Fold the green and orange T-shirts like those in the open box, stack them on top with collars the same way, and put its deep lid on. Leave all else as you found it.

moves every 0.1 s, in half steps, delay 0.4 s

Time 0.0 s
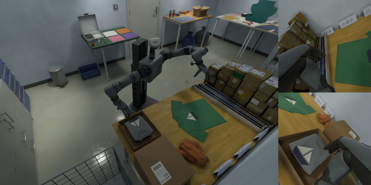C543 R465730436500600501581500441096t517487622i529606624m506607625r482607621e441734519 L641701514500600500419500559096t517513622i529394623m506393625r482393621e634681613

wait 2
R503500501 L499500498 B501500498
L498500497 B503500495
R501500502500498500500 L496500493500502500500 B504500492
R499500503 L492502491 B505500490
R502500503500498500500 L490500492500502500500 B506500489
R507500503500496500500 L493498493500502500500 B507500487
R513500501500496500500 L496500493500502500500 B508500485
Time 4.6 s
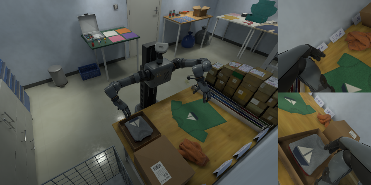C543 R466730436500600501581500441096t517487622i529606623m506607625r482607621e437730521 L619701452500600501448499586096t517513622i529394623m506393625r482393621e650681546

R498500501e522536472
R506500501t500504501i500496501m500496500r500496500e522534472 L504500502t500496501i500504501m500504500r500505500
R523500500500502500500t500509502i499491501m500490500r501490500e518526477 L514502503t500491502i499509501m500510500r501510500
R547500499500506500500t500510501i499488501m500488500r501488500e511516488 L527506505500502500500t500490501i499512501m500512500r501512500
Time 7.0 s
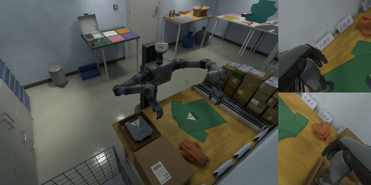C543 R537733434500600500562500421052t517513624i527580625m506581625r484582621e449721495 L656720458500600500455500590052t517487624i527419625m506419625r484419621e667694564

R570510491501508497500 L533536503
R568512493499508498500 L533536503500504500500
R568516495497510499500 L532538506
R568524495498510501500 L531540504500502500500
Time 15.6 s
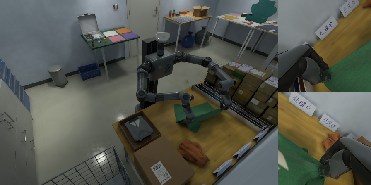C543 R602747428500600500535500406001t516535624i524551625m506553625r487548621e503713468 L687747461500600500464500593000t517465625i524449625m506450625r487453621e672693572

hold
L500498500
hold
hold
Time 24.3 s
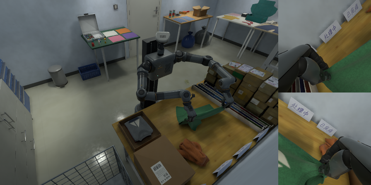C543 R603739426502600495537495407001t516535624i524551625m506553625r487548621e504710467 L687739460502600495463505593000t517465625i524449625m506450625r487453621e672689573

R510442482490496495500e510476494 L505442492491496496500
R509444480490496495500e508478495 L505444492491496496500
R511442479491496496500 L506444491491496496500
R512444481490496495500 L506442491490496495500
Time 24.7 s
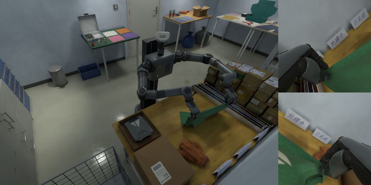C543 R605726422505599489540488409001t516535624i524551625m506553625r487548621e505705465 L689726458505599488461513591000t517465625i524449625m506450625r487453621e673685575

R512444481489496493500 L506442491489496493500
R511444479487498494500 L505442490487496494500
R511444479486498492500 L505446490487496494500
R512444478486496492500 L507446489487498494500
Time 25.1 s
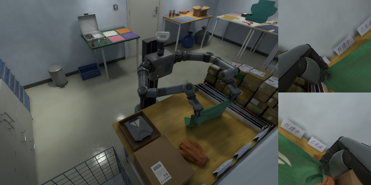C543 R608713417509598482542480412000t516535624i524551625m506553626r487548621e507700464 L690713456509598482459521589000t517465625i524449625m506450625r487453621e673681575

R512446478487496494500 L507446489487498494500
R511446476487496494500 L509444487486496492500
R512446478487496494500e511478498 L509446487487496491500
R512450481489498493500e511478498 L506452487490496495500
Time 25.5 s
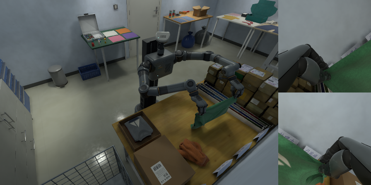C543 R611701412514595473543469415000t516535624i524551625m506553626r487548621e510696464 L692701454514595473457531585000t517465625i524449625m506450625r487453621e672677575

R510458482490498495500 L505458490490498495500
R508470486492498495500 L505468492492498495500
R504480491495498496500 L504478495493498497500
R501488494 L501488497
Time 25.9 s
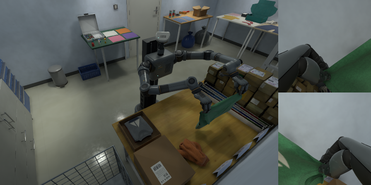C543 R614689407519591464544460420000t517536624i524551625m506554626r487548621e512692463 L694689450520591464457541581000t517464625i524449625m506450625r487453621e672675574

hold
hold
hold
hold
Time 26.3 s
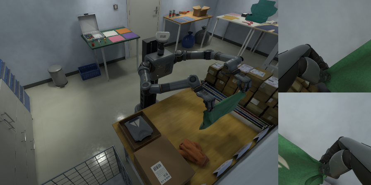C543 R616682404523589460543454423000t517536624i524552625m506554626r487548621e514689463 L695681448523588459457547577000t517464625i524449625m506450625r487453621e671673573

hold
hold
hold
hold
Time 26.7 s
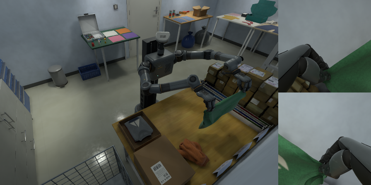C543 R616681403523588460543453423000t517536624i524552625m506554626r487548621e514689463 L695681448523588459457547577000t517464625i524449625m506450625r487453621e671673573

hold
hold
hold
hold
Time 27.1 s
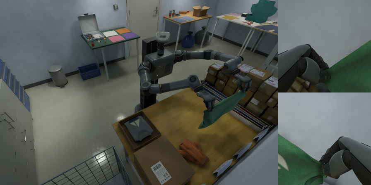C543 R616681403523588460543453423000t517536624i524552625m506554626r487548621e514689463 L695681448523588459457547577000t517464625i524449625m506450625r487453621e671673573

hold
hold
hold
hold
hold
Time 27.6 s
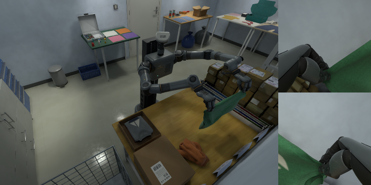C543 R616681403523588460543453423000t517536624i524552625m506554626r487548621e514689463 L695681448523588459457547577000t517464625i524449625m506450625r487453621e671673573

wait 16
R495508510501500502500 L495508510503500501500
R489518521 L489518521504500502500
R484526531504500502500 L484528531504500502500
R479534539508500505500 L479534539507500503500
R476538541508500505500 L479538542508500505500
R478540540508500505500 L479538542508500505500
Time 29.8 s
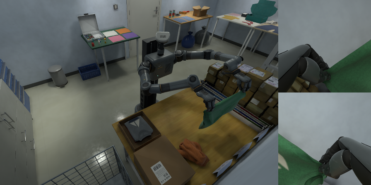C543 R616682404523589460544454423000t517536624i524552625m506554626r487548621e513690463 L695682449523588460457547577000t517464625i524449625m506450625r487453621e671673574

R478540540508500505500e473512503 L478540540508500505500
R481540541508500505500e472510504 L479540539508500505500
R479542539508500505500 L479542539508500505500
R479542539507500503500 L479542539507500503500
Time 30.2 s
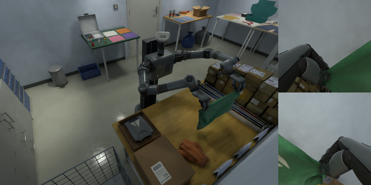C543 R611689412521591463545458421000t517536624i524552625m506554626r487548621e508694464 L690689457521591463456542579000t517464625i524449625m506450625r487453621e673674581

R478542537507500503500 L481544538507500503500
R478542537508500505500 L480542536508502505500
R480544536508500505500 L480544536508500505500
R480544536508500505500 L480544536507500503500
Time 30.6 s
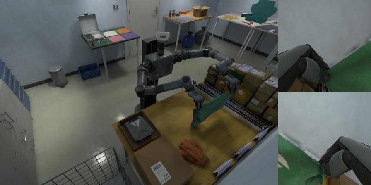C543 R606699421518593468546464419000t517536624i524552625m506554626r487548621e501697464 L686698466518593468454537581000t517464625i524449625m506450625r487453621e674674589

R480544536507500503500 L480546536507500503500
R480546536507500503500 L481544538508500505500
R480546536508500505500e476508508 L480544536508500505500
R480544536508500505500 L480546536508500505500
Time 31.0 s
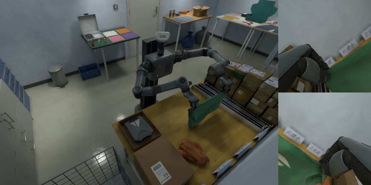C543 R602708429515595473547469417000t517536624i524551625m506554626r487548621e496701466 L681708474516595473454532583000t517464625i524449625m506450625r487453621e674675596

R482544535507500503500 L482546535507500503500
R481546533507500503500 L482544535507500503500
R479546534508500505500 L480546536507500503500
R480546536508500505500 L480546536508500505500
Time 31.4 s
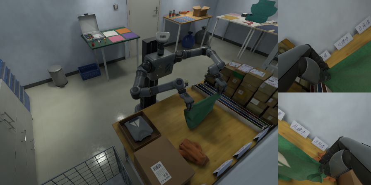C543 R597718437513597478547474416000t517536624i524551625m506554626r487548621e491704468 L676718482513597477453526584000t517464625i524449625m506450625r487453621e674675602

R480546536508500505500 L483546537508500505500
R480546536508500505500 L482546535508500505500
R482546535508500505500 L480546536508500505500
R482546535508500505500 L482546535507500503500
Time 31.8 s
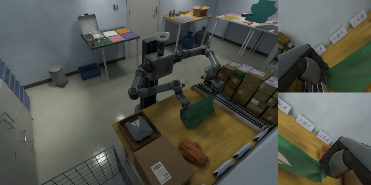C543 R592729445510598483548480415000t517536624i524551625m506554626r487548621e486708470 L672728490511598482452521585000t517464625i524449625m506450625r487453621e673676607

R481548533508500505500 L481548533508500502500
R481548533507498503500e482508513 L482550535509500504500
R482548535507500503500e484508512 L482548535508500505500
R482546535508500505500 L482546535508500505500
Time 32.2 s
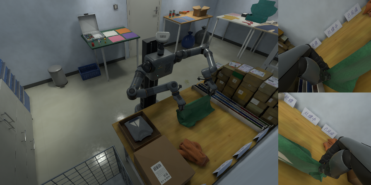C543 R588739453507599488548486414000t516535624i524551625m506553626r487548621e482711472 L667739498507599487451515586000t517464625i524449625m506450625r487453621e672676611

R482546535508500505500 L480546536508500505500
R480546536508500505500 L481544538508500505500
R479542539508500505500 L481540538507500503500
R478538540507500503500 L479538539507500503500
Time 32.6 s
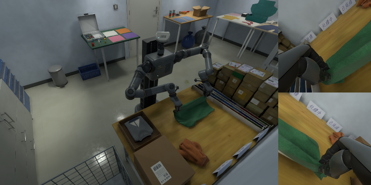C543 R584750460504600493549492413000t516535624i524551625m506553626r487548621e478714475 L663750505505600493451509587000t517464625i524449625m506450625r487453621e672676613

R477536543 L477536543
R477534545 L477534545
R479526542e482530528 L477528543
R481522538e484572557 L480520536
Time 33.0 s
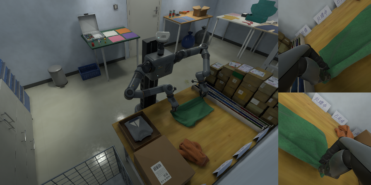C543 R579760469501600499549498413000t516535624i524551625m506553626r487548621e475718478 L659759514502600498451503587000t517464625i524449625m506450625r487453621e671677615

R485516528e488584571 L485516528
R487510517e492564562 L489512521
R494506509e498534534 L495506510
Re500510512
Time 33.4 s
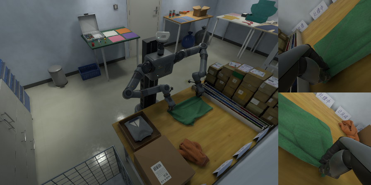C543 R574767478501600500549500413000t516535624i524551625m506553626r487548621e471722483 L654767523501600500451501587000t517464625i524449625m506450625r487453621e670677619

L500500500
L500500500
hold
hold
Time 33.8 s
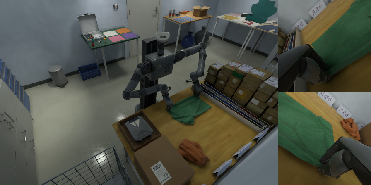C543 R571769483501600500549500413000t516535624i524551625m506553626r487548621e469736495 L651769528501600500451501587000t517464625i524449625m506450625r487453621e669676621

hold
hold
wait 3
Rt504529487i499482492m500490495 Lt504468486i499518492m500508495r500499500
Rt502516493i500494497m500499497r499509502 Lt502482493i500506497m500498498r499493500
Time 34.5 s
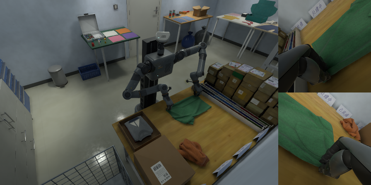C543 R571769483500600500549500413000t516535624i524551625m506553626r487548621e469736496 L651769528501600500451500587000t517464625i524449625m506450625r487453621e669676621

Rt501496499i501513501m500511500r498520502 Lt500504498i501486501m500484500r498482502
Rt500484500i502522500m500522501r498523501 Lt500518499i502477500m500481500r498473502
Rt500480501i502522499m500519500r499514499 Lt500521500i502478499m500484500r498480500
Rt500486501i501513499m500511499r499508499 Lt500514501i501487499m500488500r499491498
Rt500495500m500503499r500505499 Li500496499r500497498
hold
Lt500499500
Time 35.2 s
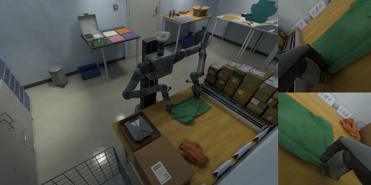C543 R571769483500600500549500413016t517532623i525562626m506565626r486566622e469736496 L651769528501600500451500587014t517468623i525437626m506437625r486435623e669676621

Ri500499500
hold
hold
hold
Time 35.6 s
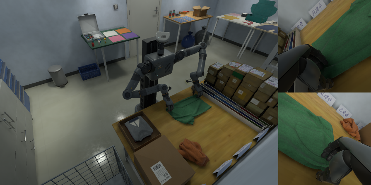C543 R571769483500600500549500413040t517519624i526575625m506575625r485575621e469736496 L651769528501600500451500587040t517482624i526425624m506425625r485425621e669676621

hold
R500498500e501506506 L500498500
Re503510508
R498496501 L500496500
Re502512511 L500496500
R499496498e504520518 L500494500
R500492500e508524524 L500492500
R501488502e514534534 L500488500
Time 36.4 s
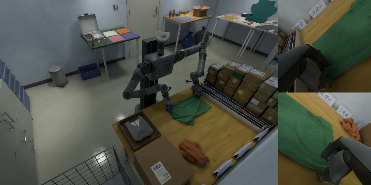C543 R571769483500600500549500413040t517518624i526574625m506575625r485575621e469737496 L651769528501600500451500587039t517481624i526425624m506425625r485425621e669676621

R502478499e529556557 L500480500
R501468494e546568573 L501468497
R502458492e561564568 L503456493
R506454487e569548542 L506452487
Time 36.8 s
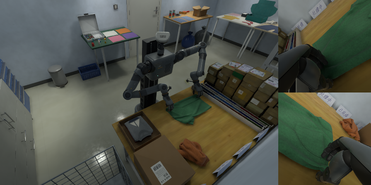C543 R571768483500600500549500413040t517518624i526574625m506575625r485575621e470741500 L651768528501600500451500587039t517481624i526425624m506425625r485425621e668675621

R512454481e560524502 L511454479
R519460474 L517458471
R527464464 L523464462
R533468458 L526470458
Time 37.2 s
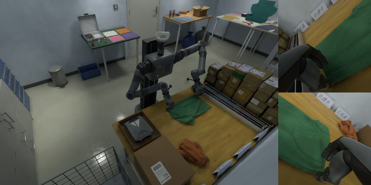C543 R572761482501600501549500413040t517518624i526574625m506575625r485575621e479754514 L652761527501600500451501587039t517481624i526425624m506425625r485425621e667672623

R535474457 L526476455
R532482461 L524482459
R525488468 L518488468
R515494479 L512494478
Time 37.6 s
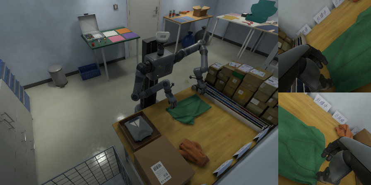C543 R576752476500600500549500413040t517518624i526574625m506575625r485575621e491757511 L655752521501600500451500587039t517481624i526425624m506425625r485425621e667671622

R508498490 L507498489
hold
hold
hold
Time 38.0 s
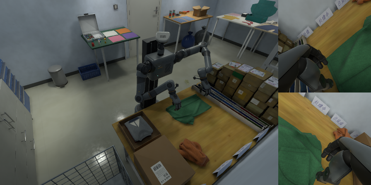C543 R583748468500600501549501413040t517518624i526574625m506575625r485575621e501755504 L660748512500600500451500587039t517481624i526425624m506425625r485425621e670674617

hold
Re492494491
R500498500e472476466
Re456456445
Re452446438
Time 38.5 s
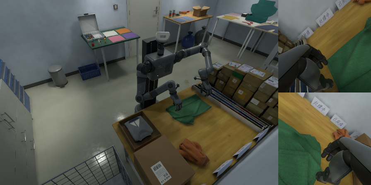C543 R584747466500600500549500413040t517518624i526574625m506575625r485575621e502754503 L661747511500600500451500587039t517481624i526425624m506425625r485425621e670675616

R500500500e454438442 Le499494498
Re458432444
R501498502e463428448
Re466424450
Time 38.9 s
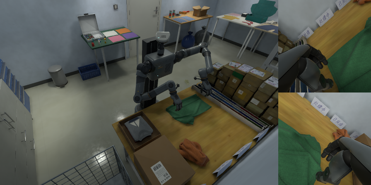C543 R584747466500600500549500413040t517518624i526574625m506575625r485575621e496749496 L661747511501600500451500587039t517481624i526425624m506425625r485425621e670674616

Re470420455
R500500500e476420461
Re482428471
hold
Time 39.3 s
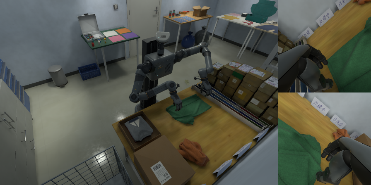C543 R584747466500600500549500413040t517518624i526574625m506575625r485575621e488735483 L661747511501600500451500587039t517481624i526425624m506425625r485425621e670674616

hold
hold
hold
R509500492500498500500 L503500493
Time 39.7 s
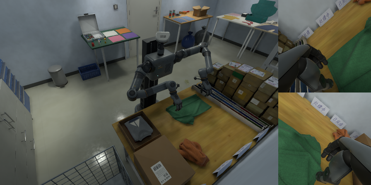C543 R584747466500600500549500413040t517518624i526574625m506575625r485575621e483718475 L661747511501600500451500587039t517481624i526425624m506425625r485425621e670674616

R519500481 L507502484
R530504469500496500500e523496488 L513504475
R537506461e529496486 L515508472
R538508459500496500500e531500490 L515510472500498500500
R538510462500496500500e528502492 L514512473
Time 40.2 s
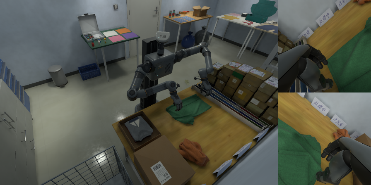C543 R585747466500600500550500413040t517518624i526574625m506575625r485575621e483717474 L661747510501600500451500587039t517481624i526425624m506425625r485425621e671674615

R533514465499496498500 L512514474
R529514468499496498500 L513516475
R529516470500496500500 L511518476500498500500
R528518473500496500500 L511522479
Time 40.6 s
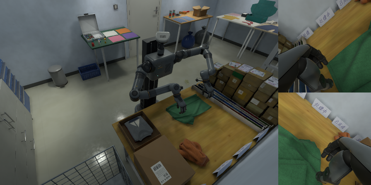C543 R592749458500600500552500415040t517518624i526574625m506575625r485575621e489717472 L665749505500600500450500587039t517481624i526425624m506425625r485425621e672677610

R525522475499494498500 L512524481
R521522477 L510524482
R519524481499496498500 L507524484499498498500
R517524485500496500500 L506524487
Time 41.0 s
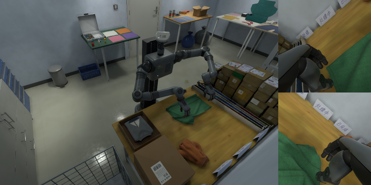C543 R599752451500600501554501416040t517518624i526574625m506575625r485575621e495717471 L667753499500600500450500586039t517481624i526425624m506425625r485425621e674681605

R515524486500496500500 L507526489
R511526488 L507526489
R511534491499498498500 L506530491
R507540493 L505534492
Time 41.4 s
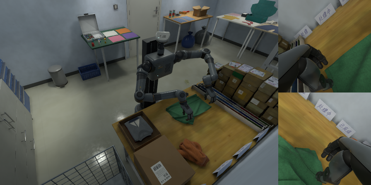C543 R605757446500600500557500418040t517518624i526574625m506575625r485575621e499719471 L669758495500600500449500586039t517481624i526425624m506425625r485425621e675685600

R504538495 L503534493
R502534496500500500500 L501530497
R502526499e501504502 L500522500
R500516500 L500514500
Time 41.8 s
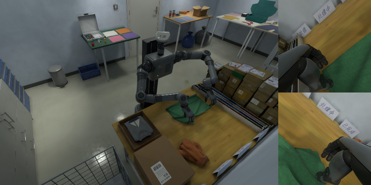C543 R608763443500600500559500419040t517518624i526574625m506575625r485575621e501721472 L671764493501600500449500586039t517481624i526425624m506425625r485425621e675688597

R497506499
hold
R500500500
hold
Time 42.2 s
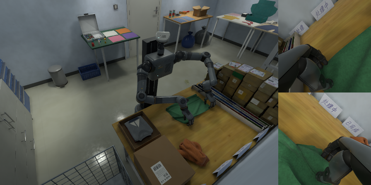C543 R608771443500600500560500420040t517518624i526574625m506575625r485575621e502724473 L671771492501600500449500586039t517481624i526425624m506425625r485425621e675692595

hold
hold
Lt501501499
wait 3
Lt500501501r500501500
Rt500502500i500498500m500498500r500498500 Lt500496500i500502500m500502500r500505500
R500502500t500505500i500495500m500495500r500495500 L500502500t500487498i500506499m500504499
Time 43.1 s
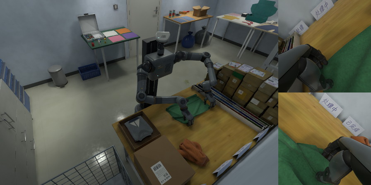C543 R608772443500600500559500420040t517518624i526574625m506575625r485575621e502724473 L671771492501600500449500586040t517482623i526425624m506425625r485425621e675692595

R500504500t500505500m500495500 Lt501477495i499512498m500507498r500504500
Rt500505500i500495500m500495500r500495500 Lt502474493i499515497m500509498r500503500
Rt500505500i500495500m500495500r500495500 Lt502480493i499513497m500508498r500505500
Ri500495500m500495500r500495500 Lt501488496i499509498m500507499r501506500
Rt500505500i500495500m500495500r500495500 Lt501493498i499507498m500506499r501506500
Rt500505500i500495500m500495500r500495500 Lt501493498i499508498m500505500r500505500
